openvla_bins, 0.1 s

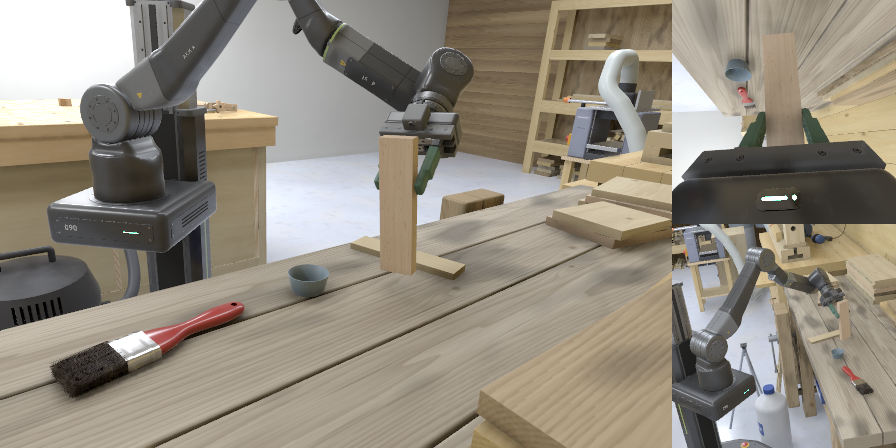R 92 -60 654, -39 80 -46, 86 14 -49, 49. Camera 1113, 4 -95 -32

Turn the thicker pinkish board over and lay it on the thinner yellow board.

128 121 128 130 140 121 91
